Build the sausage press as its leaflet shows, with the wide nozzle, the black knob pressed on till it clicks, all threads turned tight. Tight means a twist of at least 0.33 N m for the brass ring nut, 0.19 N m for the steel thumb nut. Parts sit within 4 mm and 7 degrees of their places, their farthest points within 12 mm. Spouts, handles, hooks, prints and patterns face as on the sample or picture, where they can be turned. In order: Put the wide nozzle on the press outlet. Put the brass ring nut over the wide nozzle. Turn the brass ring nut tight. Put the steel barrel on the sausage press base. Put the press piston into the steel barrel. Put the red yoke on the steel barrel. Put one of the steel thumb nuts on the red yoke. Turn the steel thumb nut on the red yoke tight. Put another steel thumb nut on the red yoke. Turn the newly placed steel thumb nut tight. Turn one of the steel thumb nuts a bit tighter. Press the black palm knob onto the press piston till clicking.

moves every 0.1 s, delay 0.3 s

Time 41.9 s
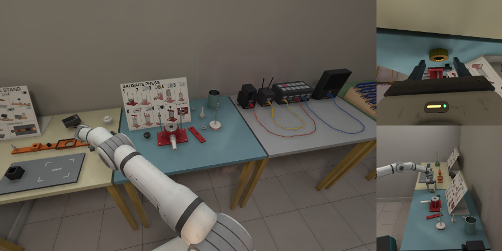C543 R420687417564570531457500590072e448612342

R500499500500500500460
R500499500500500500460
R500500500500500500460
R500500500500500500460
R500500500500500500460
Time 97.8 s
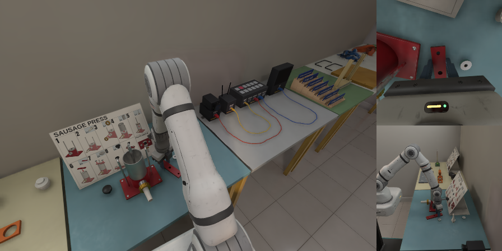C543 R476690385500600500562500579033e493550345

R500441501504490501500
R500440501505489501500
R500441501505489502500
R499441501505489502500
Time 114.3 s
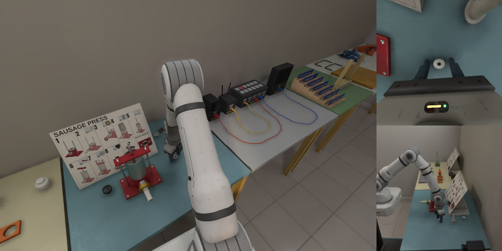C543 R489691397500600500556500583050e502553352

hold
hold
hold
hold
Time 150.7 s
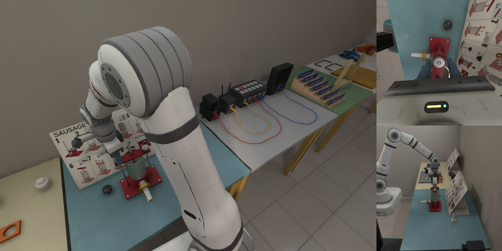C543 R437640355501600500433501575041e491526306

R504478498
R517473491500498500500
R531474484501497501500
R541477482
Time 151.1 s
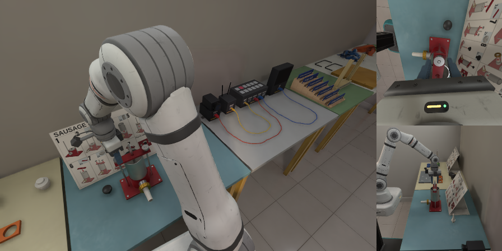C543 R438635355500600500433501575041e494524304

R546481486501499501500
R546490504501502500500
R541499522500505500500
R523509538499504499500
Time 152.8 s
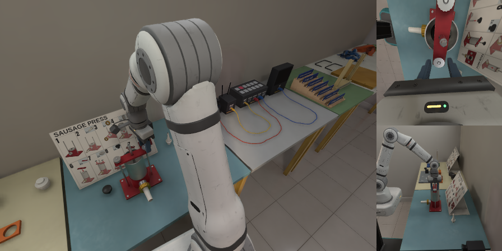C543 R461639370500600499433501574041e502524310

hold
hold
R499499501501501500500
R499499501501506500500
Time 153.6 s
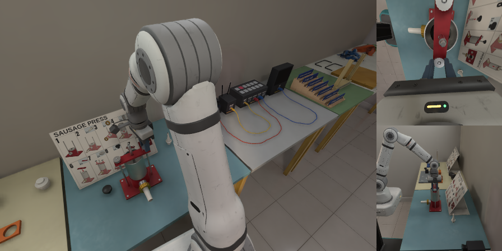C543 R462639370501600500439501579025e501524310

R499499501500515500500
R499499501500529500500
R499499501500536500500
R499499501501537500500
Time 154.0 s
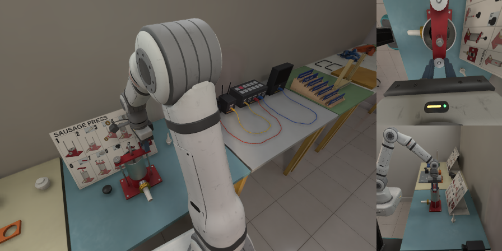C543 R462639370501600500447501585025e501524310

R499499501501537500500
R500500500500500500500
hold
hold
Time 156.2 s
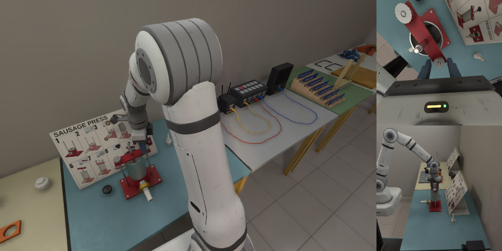C543 R462639370501600500493500600041e502524309

hold
hold
R500488500
R500475500501501501525
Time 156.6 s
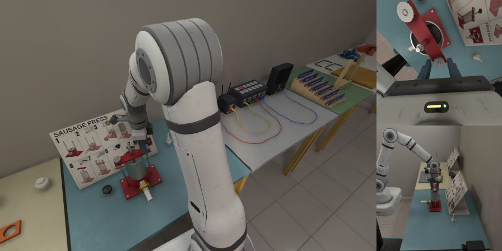C543 R462639370501600500490500599041e502524309

R500461501505504504500
R497453502508507506500
R489451499510509509500
R479456495511508510500
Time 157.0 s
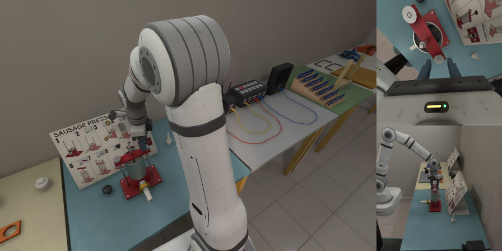C543 R462630370498600503492497600046e506521304

R465471488508505508500
R454487482504502506500
R447500480501500505500
R448507479499500505500
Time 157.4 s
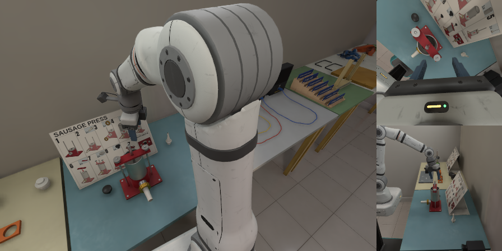C543 R453612368487598517504483598066e512518292

R454519479497502503500
R460531482496505501500
R470543486494507499500
R479550489493508497500
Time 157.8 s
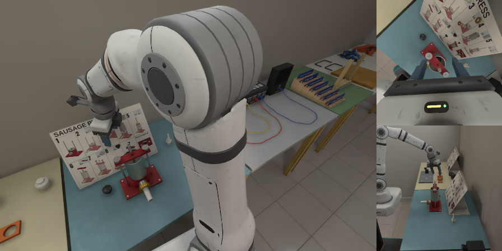C543 R432615360482597517507484598066e505519294

R486553492493509496500
R488554493493509495500
R489555493494509495500
R490555493495510495500
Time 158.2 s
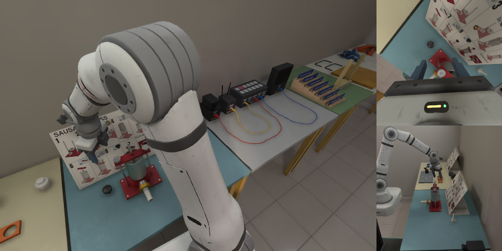C543 R422635355487599510518492598066e490525302

R490554493495510495500
R490551494496509496500
R492543495497507497500
R494533496498506498500
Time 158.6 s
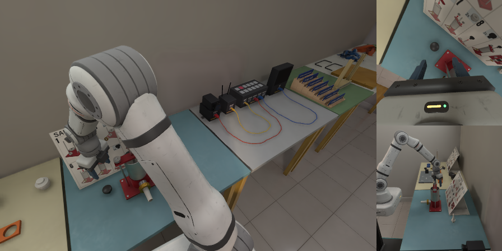C543 R417658352496600503531498595066e474536311

R496522497499504498500
R497513498500502499500
R499506499500501500500
hold
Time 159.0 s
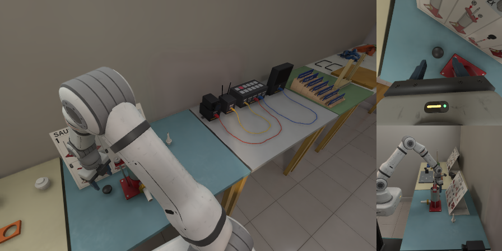C543 R414673350500600500540500592066e465545316

hold
hold
R500509499
R500519499
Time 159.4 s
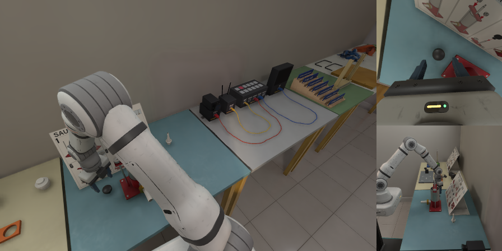C543 R414675350500600500540500591066e464546316

R500528499
R500530499
R500525499
R500517500
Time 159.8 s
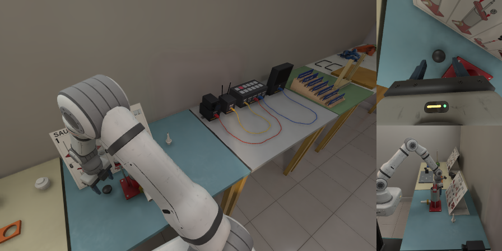C543 R414681350500600500540500592066e461550318

R500508500
hold
R500500500
R500500500500500500460
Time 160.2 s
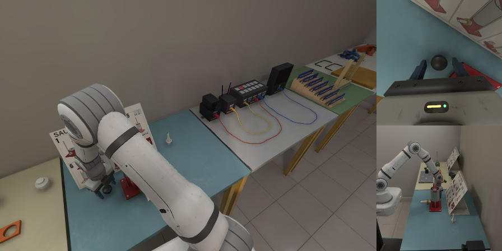C543 R414689350500600500540500592066e457555320

R500500500500500500460
R500499500500500500460
R500499500500500500460
R501500500500500500460
R500500500500500500460
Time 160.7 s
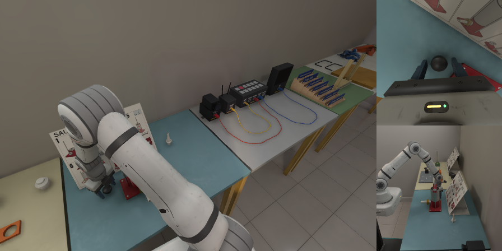C543 R414689350500600500540500592053e457555321

R500500500500501500490
R500500500500500500490
R500500500500500500490
R500500500500500500490
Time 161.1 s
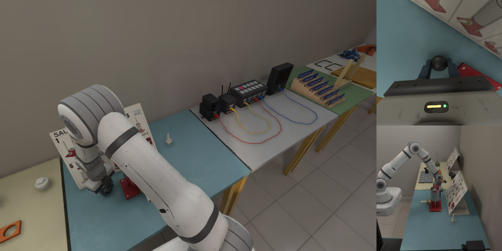C543 R414689350500600500541500591038e457555321

hold
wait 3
R500488499
R500474500
R500459500500500499500
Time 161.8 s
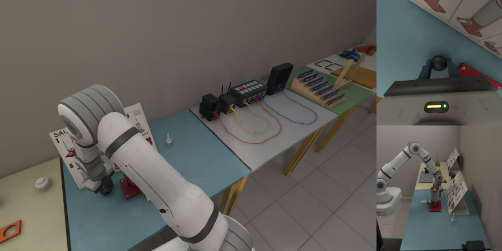C543 R414689350500600500541500591038e457555321

R501450500
R500444500499500499500
R500443500499500499500
R500444500
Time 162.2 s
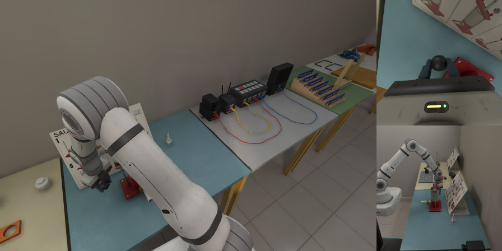C543 R414674350501600500541500591038e464546316

R499444500
R499444500
R500444500
R500444500
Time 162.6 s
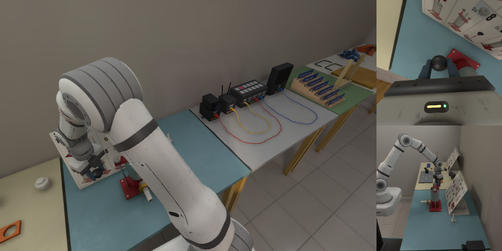C543 R414650350502600499541500591038e474535310

R501444501
R508446503500499501500
R517450507500498501500
R531461512500497500500
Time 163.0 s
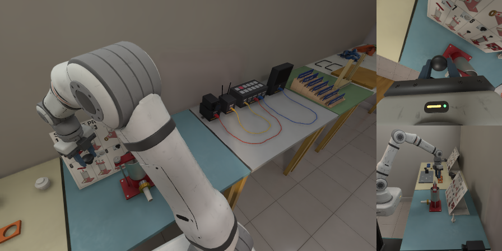C543 R414627350502600499541500591038e483529304

R542475516500497500500
R549488519500496500500
R551495519500496500500
R545499517
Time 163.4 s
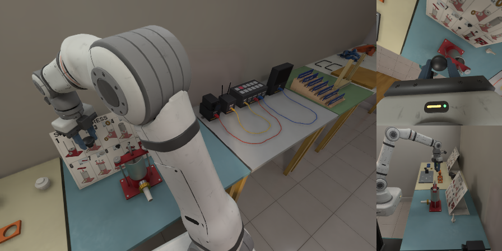C543 R426610354500600499537500593038e494523300

R537501514501498499500
R525501510
R515500506
R507499502500500500500
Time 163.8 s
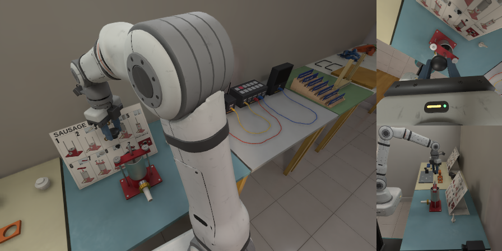C543 R445609361500600500533500594038e504520298

hold
R500500500
hold
hold
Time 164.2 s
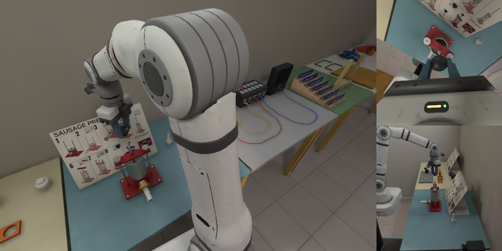C543 R449609362500600500533500594038e506520297

hold
R500511500
R500522500
R500525500
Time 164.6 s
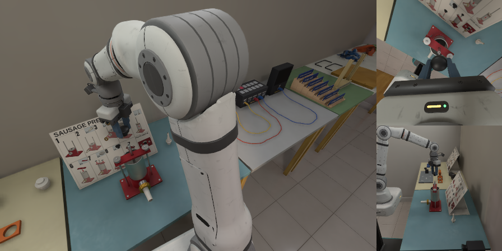C543 R449609363500600500533500594038e506520297

R500521500
R501512499
hold
hold
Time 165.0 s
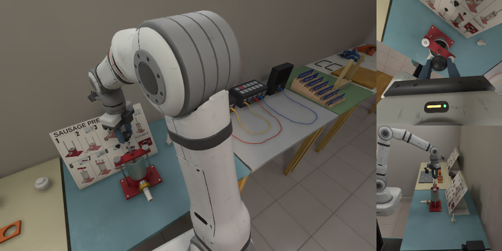C543 R449618363500600500533500594038e504521300

R500499500
hold
R500502500
R500505500
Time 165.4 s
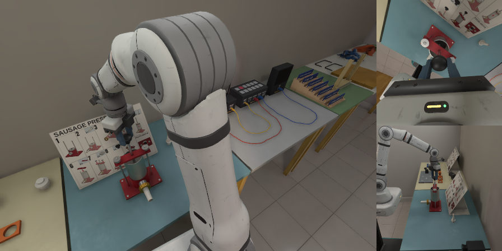C543 R449619362500600500533500594038e503521300

R500506500
R500506500
R500506500
R500507500
R500506500
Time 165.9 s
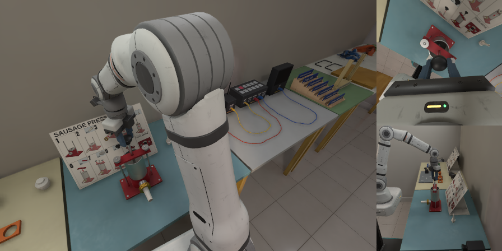C543 R449621363500600500533500594038e503521301

R500505500
R500500500
hold
hold
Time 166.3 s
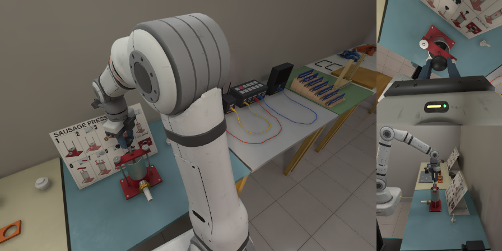C543 R449623363500600500533500594038e502521301

hold
hold
hold
R500503500
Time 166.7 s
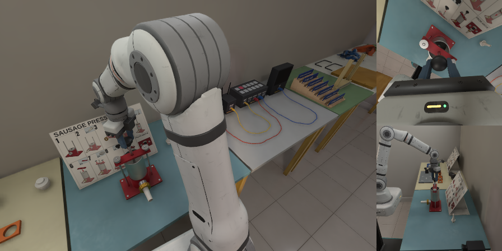C543 R449623363500600500533500594038e502521301

R500506500
R500509500
R500512500
R500512501
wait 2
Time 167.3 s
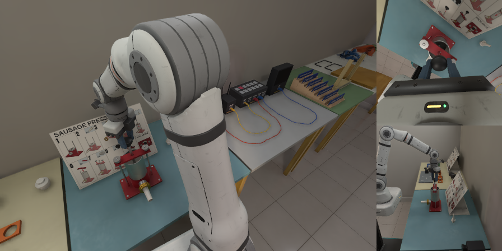C543 R449624363500600500533500594038e502521302

R499516501
R499519501
R499520501
hold
hold
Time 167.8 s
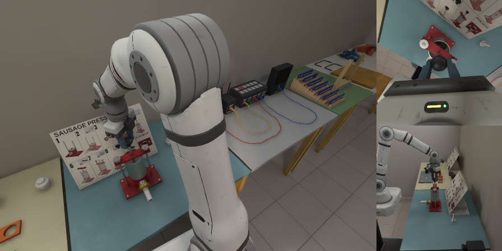C543 R448624363500600500533500594038e501521302

R500514501
R500508501
R500504500
R500500500
R501499500
hold
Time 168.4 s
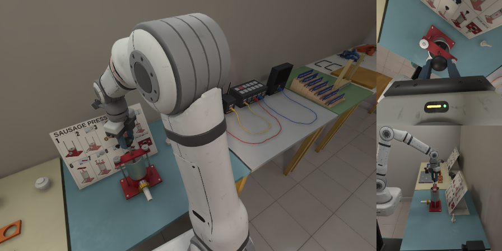C543 R449623363500600500533500594038e502521301

hold
R500499500500500500528
hold
hold
hold
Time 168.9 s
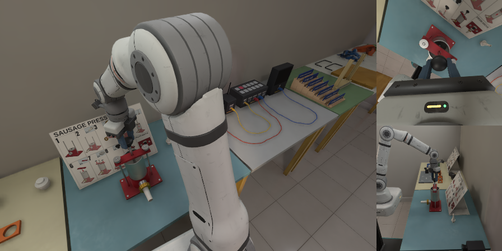C543 R449623362500600500533500594038e503521301

hold
hold
hold
hold
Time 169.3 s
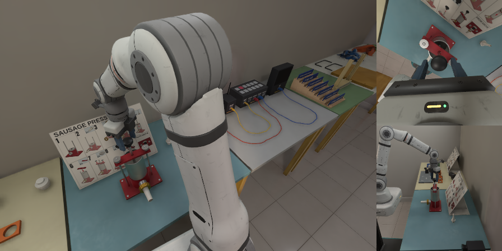C543 R449623362500600500533500594066e503521301

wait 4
R500500499
hold
hold
hold
R500490500
R501479499
R507469492
R514466484
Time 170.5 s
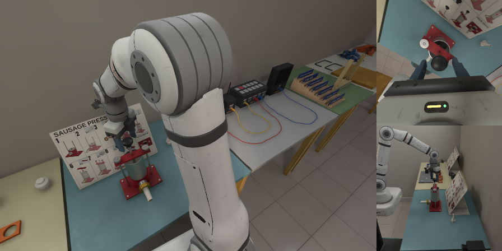C543 R449623362500600500533500595066e503521300

R522473473
R528483466
R528490467
R523492473
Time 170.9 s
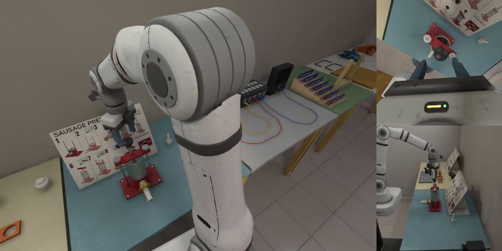C543 R453610358500600500533500594066e511518291

R515495482
R509497489
R504499495
R501500498
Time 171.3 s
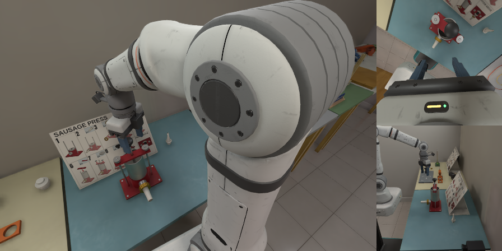C543 R463606345500600500533500594066e521516279

hold
hold
hold
hold
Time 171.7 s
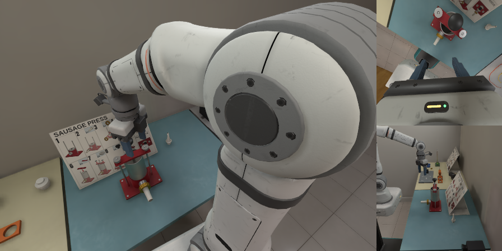C543 R465606343500600500533500594066e523516278

hold
hold
hold
hold
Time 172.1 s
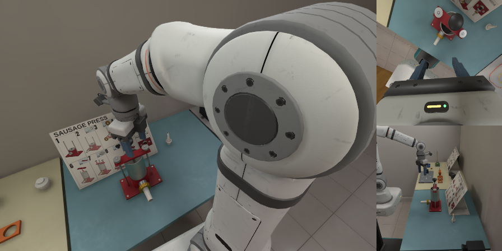C543 R465606343500600500533500594066e523516278

hold
hold
hold
hold
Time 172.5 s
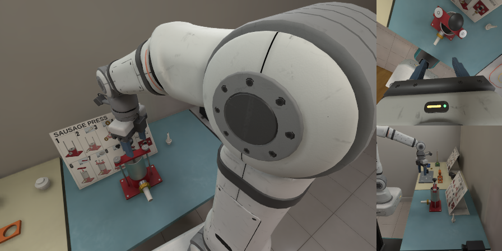C543 R465606343500600500533500594066e523516278

done
